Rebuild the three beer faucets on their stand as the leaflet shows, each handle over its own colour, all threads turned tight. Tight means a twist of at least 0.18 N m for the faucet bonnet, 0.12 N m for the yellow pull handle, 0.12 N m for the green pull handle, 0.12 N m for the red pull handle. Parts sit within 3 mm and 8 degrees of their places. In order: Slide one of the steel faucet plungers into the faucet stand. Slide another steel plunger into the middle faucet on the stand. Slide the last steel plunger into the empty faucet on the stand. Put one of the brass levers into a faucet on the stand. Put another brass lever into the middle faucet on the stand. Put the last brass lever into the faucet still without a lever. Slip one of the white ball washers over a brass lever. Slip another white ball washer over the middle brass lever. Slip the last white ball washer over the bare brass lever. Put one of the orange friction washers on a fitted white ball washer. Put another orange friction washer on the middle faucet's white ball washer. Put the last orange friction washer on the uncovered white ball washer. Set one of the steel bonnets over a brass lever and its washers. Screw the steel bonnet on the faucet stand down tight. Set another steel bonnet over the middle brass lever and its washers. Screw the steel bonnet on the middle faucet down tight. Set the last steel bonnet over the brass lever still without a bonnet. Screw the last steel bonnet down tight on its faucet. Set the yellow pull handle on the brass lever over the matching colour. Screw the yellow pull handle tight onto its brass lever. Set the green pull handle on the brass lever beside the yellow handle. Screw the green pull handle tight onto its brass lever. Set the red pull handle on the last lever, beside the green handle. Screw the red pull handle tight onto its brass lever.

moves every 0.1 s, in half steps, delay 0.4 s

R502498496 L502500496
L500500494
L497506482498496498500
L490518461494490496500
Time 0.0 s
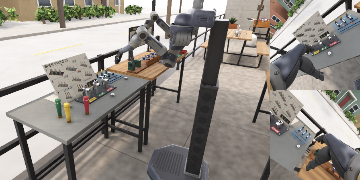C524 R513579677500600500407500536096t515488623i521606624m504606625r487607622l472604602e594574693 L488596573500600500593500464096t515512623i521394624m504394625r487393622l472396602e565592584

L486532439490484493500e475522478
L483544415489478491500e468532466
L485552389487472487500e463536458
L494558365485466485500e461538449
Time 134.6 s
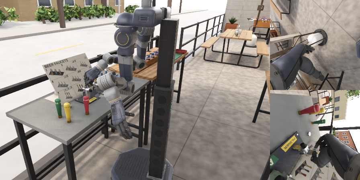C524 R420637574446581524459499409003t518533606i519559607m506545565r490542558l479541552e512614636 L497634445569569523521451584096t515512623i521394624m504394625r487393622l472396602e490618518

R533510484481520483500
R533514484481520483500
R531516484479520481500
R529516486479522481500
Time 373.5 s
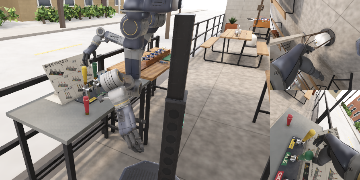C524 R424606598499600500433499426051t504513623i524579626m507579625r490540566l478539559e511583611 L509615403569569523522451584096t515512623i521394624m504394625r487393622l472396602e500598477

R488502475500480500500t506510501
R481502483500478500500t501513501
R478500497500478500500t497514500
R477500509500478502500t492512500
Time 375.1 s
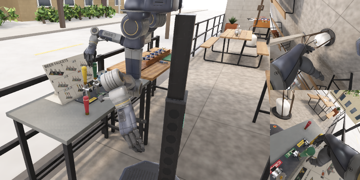C524 R427608600500600499476499403054t512510624i524579626m506579625r490540566l478539559e503575616 L509615403569569523522451584096t515512623i521394624m504394625r487393622l472396602e500598477

Rt501504500i500495500m500496500
Rt500512500i500487500m500488500
Ri500487500m500488500
Rt500511500i499493500m500493500
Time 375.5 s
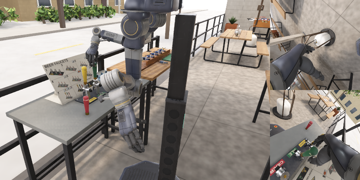C524 R428608600500600499476499403050t515514624i524579626m506579625r490540566l478539559e504575616 L509615403569569523522451584096t515512623i521394624m504394625r487393622l472396602e500598477

Rt501500500i499496500m500495500
Rt501512497i499492498m500494498r500500499l501500499
Rt503526491i498485495m500488495r500500497l501500497
Rt504534487i498482494m499485493
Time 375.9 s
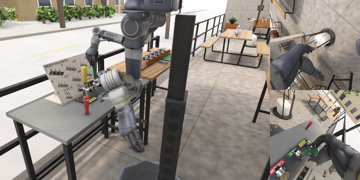C524 R428608600500600499476499403029t515524625i524567626m506568626r490540566l478539559e504575616 L509615403569569523522451584096t515512623i521394624m504394625r487393622l472396602e500598477

R502500500500506500500t503532488i498484494m499486494r500500497l501500497e506500504
R502500500500538500500t503532488i497482494m499485494r500500497e530520496
R502500498502570500500t503530489i497483494l500500498
R502500498500584500500t504526491i497485495m500487495r500500497l500500498
R502498500500580500500t506522493i498487496m500489496l500500498
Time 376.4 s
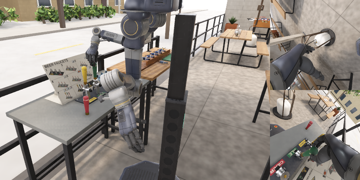C524 R428608600500600499475499403025t515526624i524565626m506566625r490540563l479540556e504575617 L509615403569569523522451584096t515512623i521394624m504394625r487393622l472396602e501598477

R500498502500550500500t508519495i498490498m500491497r500501497l500501498
R500498502500518502500t510516496i499492498m500491497l500501498
Rt510514497i498493498m500492497
Rt510512498i498494498m500494498r500501499l500501499
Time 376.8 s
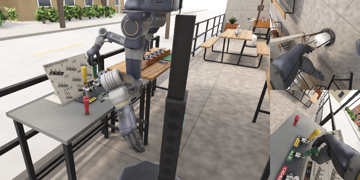C524 R429608600500600499427500432025t509526624i524564625m506567625r490540559l479540554e515585610 L509615402569569523522451584096t515512623i521394624m504394625r487393622l472396602e501598477

R502498500500508500500l500501499
R502500500500540498500t510516496i498492498m499492497r499501499
R502500502500568500500t508519495i498491497m499490496r499501499
R502498502500550500500t507521494i498491497m499489496
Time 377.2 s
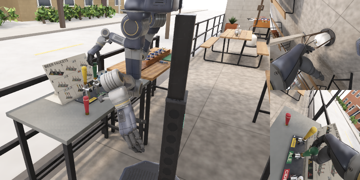C524 R428608600499600499422499438026t511525624i525564626m507567625r490541557l478541552e517586608 L509615403569569523522451584096t515512623i521394624m504394625r487393622l472396602e501598477

R500498506502520500500t506523493i498491497m499487495r500502499
Rt503522493i498491497m499485494
Rt503523493
R502500504500500500500
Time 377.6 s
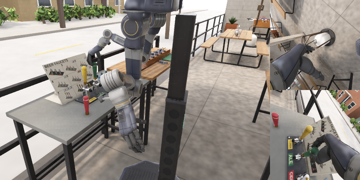C524 R429608599500600499406499466023t516527624i524562625m506568625r490542556l478542551e520591602 L509615402569569523522450584096t515512623i521394624m504394625r487393622l472396602e501598477

hold
hold
hold
Rt503519494i499494498m499487495
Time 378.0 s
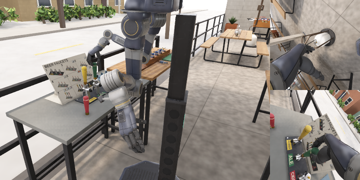C524 R429608599500600499405500468022t516527624i524561625m506568625r490543556l478542551e521591602 L509615402569569523522450584096t515512623i521394624m504394625r487393622l472396602e501598477

Rt501508498i499497499m500495498
Rt500499500i500501500m500501500
Rt500498500i500502500m500502500
Rt500497500i500503500m500503500
Rt500497500i500503500m500504500
Rt499496500i500508500r500498504l500499503
Ri499509500r500499503
Rt499499500r500498507l501498506
Ri499502500r500500504
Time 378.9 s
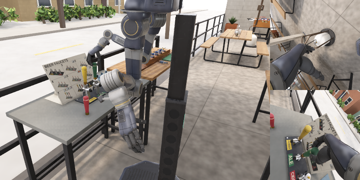C524 R428608600500600499405500468030t516523624i524565625m506571625r490543556l478542551e521591602 L509615402569569523522451584096t515512623i521394624m504394625r487393622l472396602e501598477

Rr500500504l500500503
Ri500499500r500500502l500500502
Rr500500502
hold
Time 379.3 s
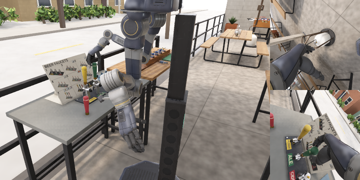C524 R428608600500600499405500468038t515520624i524574625m506573625r490541561l478540556e521591602 L509615403569569523522451584096t515512623i521394624m504394625r487393622l472396602e501598477

Rr500499501l501500501
Rt500497500i500503500m500503500r500499501
R502484500t500493500i500507500m500507500
R502464502
R502452496
R503450482500498500500
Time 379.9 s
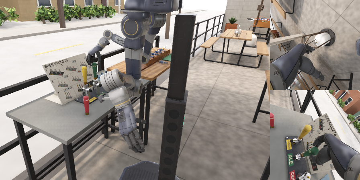C524 R429608600500600499405500468039t515520624i523573625m506574625r490541565l479539559e521591602 L509615403569569523522451584096t515512623i521394624m504394625r487393622l472396602e501598477

R503456454500494500500
R503468424500490500500
R504488406500486500500
R504508398500486500500
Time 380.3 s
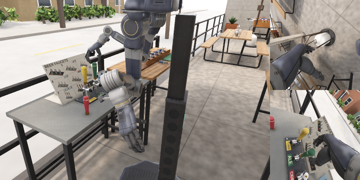C524 R429599598500600499405500468051t515514624i523580625m506580626r490540566l479539559e517588605 L509615403569569523522451584096t515512623i521394624m504394625r487393622l472396602e501598477

R504524398500486500500
R506534400500486500500e501512476
R506540404500486502500
R504546406500486502500
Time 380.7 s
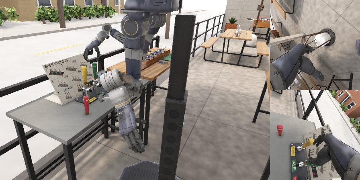C524 R429596579500600500409500459051t515514624i523580625m506580626r490540566l479539559e514589602 L509615403569569523522451584096t515512623i521394624m504394625r487393622l472396602e501598477

R504550408500486500500
R506552410500486500500
R505554414498486502500
R503556416498486502500
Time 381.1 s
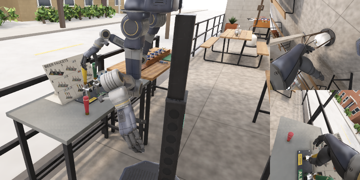C524 R429605557500600500414500449051t515514624i523580625m506580626r490540566l479539559e514591596 L509615403569569523522451584096t515512623i521394624m504394625r487393622l472396602e501598477

R505554424500488500500
R504546436500490500500
R503536452498492502500
R504526464498494502500
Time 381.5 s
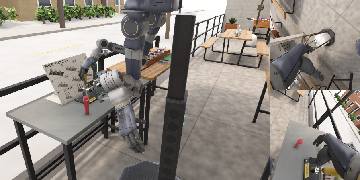C524 R430617538500600500420500440051t515514624i523580625m506580626r490540566l479539559e513593591 L509615402569569523522451584096t515512623i521394624m504394625r487393622l472396602e501598477

R504520474500496502500
R503514482
R503508490500498500500
hold
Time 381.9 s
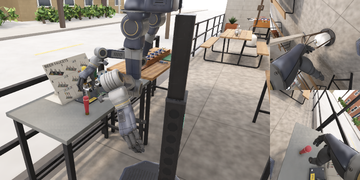C524 R430626526500600500424500435051t515514624i523580625m506580626r490540566l479539559e510593588 L509615402569569523522451584096t515512623i521394624m504394625r487393622l472396602e501598477

hold
hold
hold
hold
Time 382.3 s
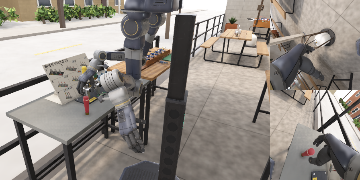C524 R430628523500600500425500434051t515514624i523580625m506580626r490540566l479539559e509593587 L509615402569569523522451584096t515512623i521394624m504394625r487393622l472396602e501598477

hold
R502498502
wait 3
R496508502
R490520503500502500500
R488528501e494496504
R492532501e496498504
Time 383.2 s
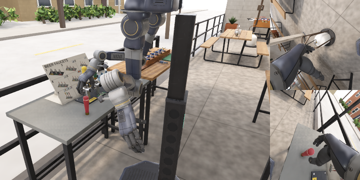C524 R430628523500600500425500434051t515514624i523580625m506580626r490540566l479539559e509593588 L509615402569569523522451584096t515512623i521394624m504394625r487393622l472396602e501598477

R496530502e502500500
R502524500500500502500e504502498
R504518500
R504514502
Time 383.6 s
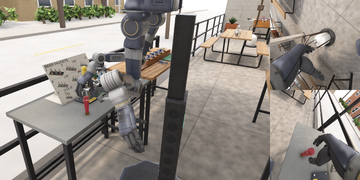C524 R428634524500600500424500435051t515514624i523580625m506580626r490540566l479539559e508592588 L509615402569569523522451584096t515512623i521394624m504394625r487393622l472396602e501598477

R502508500
hold
hold
hold
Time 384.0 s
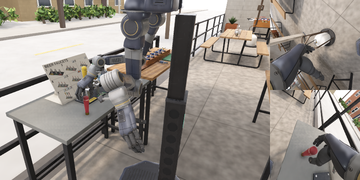C524 R428639524500600500424500435051t515514624i523580625m506580626r490540566l479539559e509592588 L509615402569569523522450584096t515512623i521394624m504394625r487393622l472396602e501598477

Rt500510500i500492500m500491500
Rt500513500i500488500m500488500
Rt500512500i500488500m500487500
Rt500507500i500493500m500496499
Rt500506498i500498499m500497498
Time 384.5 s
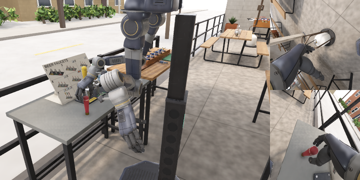C524 R427639523500600500424500435047t515516624i523578625m506578626r490540566l479539559e509592587 L509615402569569523522451584096t515512623i521394624m504394625r487393622l472396602e501598477

Rt501517495i499494498m500493497r500500497l500500498
Rt503526491i498489497m499488496
Ri498488497m499488496r500500497l501500497
Rt503525491i498486496m499486495r500500497
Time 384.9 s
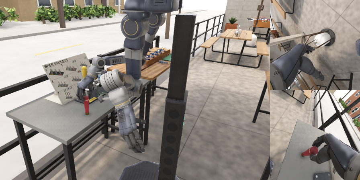C524 R427639523500600500424500435028t515525624i524568625m506569625r490540566l479539559e509592587 L509615402569569523522451584096t515512623i521394624m504394625r487393622l472396602e501598477

Rt502525492i499485496m500486495l501500498
Rr500500497l500500498
Rl500500498
Ri498487496r500501497l500500498
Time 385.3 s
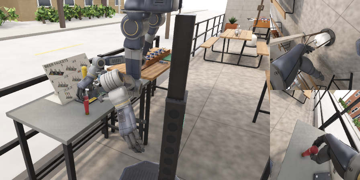C524 R427639523500600500424500435025t515528623i523569625m505568625r490540562l479539556e509592587 L509615402569569523522451584096t515512623i521394624m504394625r487393622l472396602e501598477

R502494502
R502486502t503526491m500488496r500501498l500501498
R504476502
R504470504500498500500
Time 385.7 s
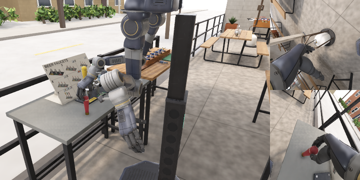C524 R427639523500600500424500435025t515527624i524567625m506567625r490540559l479539554e509592587 L509615402569569523522451584096t515512623i521394624m504394625r487393622l472396602e501598477

R509464517500496500500r499501499l500501499
R516458533500494500500
R523458552500492500500
R528458566500492500500
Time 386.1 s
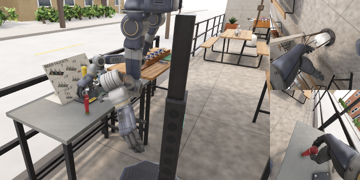C524 R428635524500600500425500434025t515527624i524568625m506567625r490541557l479540552e509592588 L509615402569569523522450584096t515512623i521394624m504394625r487393622l472396602e501598477

R533456578500490500500
R537458588500488500500
R536462592500488498500
R534464594500488498500e525500518
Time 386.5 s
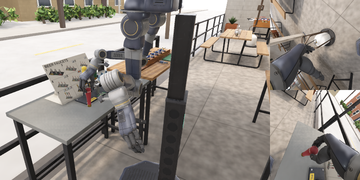C524 R432626534499600500428499430025t515527624i524568625m506567625r490542556l478541551e515594590 L509615402569569523522450584096t515512623i521394624m504394625r487393622l472396602e501598477

R532466596500488498500e519496521
R532468598502488498500e515494523
R532470598502488498500e510492529
R530470600500488498500e506488536
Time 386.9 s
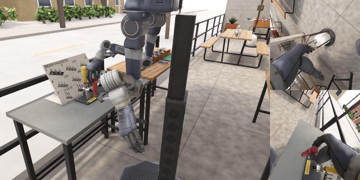C524 R439617554499600499434499424025t515527624i524568625m506567625r490542556l478541551e524595592 L509615402569569523522450584096t515512623i521394624m504394625r487393622l472396602e501598477

R526472600500488498500e501484542
R522474602500488500500e497480548
R520476601500488500500
R516476601500488498500
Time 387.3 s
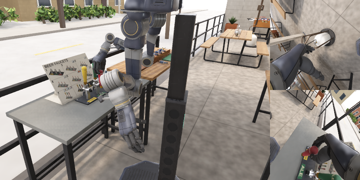C524 R445610576499600500441499419025t515527624i524568625m506567625r490542556l478541551e527593598 L509615403569569523522450584096t515512623i521394624m504394625r487393622l472396602e500598477

R508478601500488498500
R500482596500490500500
R493486586502492500500
R486490571502492500500
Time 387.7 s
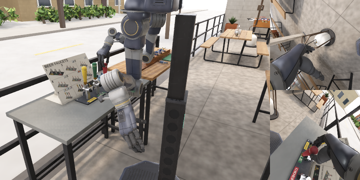C524 R449605598499600499449499414025t515527624i524568625m506567625r490542556l478541551e526588608 L509615403569569523522451584096t515512623i521394624m504394625r487393622l472396602e501599477

R481494553500492500500
R480498537
R480500525502496500500
R483500517
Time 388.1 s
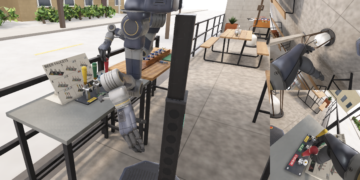C524 R447602618499600499456499410025t515527624i524568625m506567625r490542556l478541551e521580619 L509615403569569523522451584096t515512623i521394624m504394625r487393622l472396602e501599477

R487500509
hold
hold
hold
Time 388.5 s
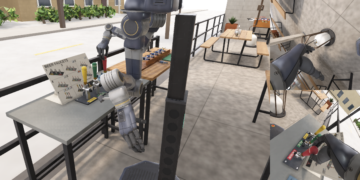C524 R443602624500600499459499409025t515527624i524568625m506567625r490542556l478541551e516575623 L509615403569569523522451584096t515512623i521394624m504394625r487393622l472396602e501599477

hold
hold
hold
hold
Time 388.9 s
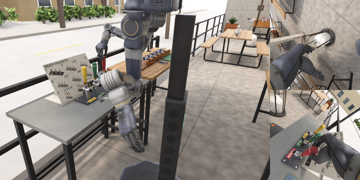C524 R442602625500600500459500409025t515527624i524568625m506567625r490542556l478541551e516575623 L509615403569569523522451584096t515512623i521394624m504394625r487393622l472396602e501599477

R502498496
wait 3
R500504498
R498508498500498500500
R500510496
R500508496
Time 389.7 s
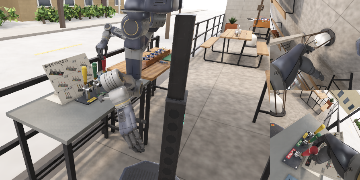C524 R442602625500600500459500409025t515527624i524568625m506567625r490542556l478541551e516575623 L509615403569569523522451584096t515512623i521394624m504394625r487393622l472396602e501599477

R500506498
R502506498
R502506498
R502504498
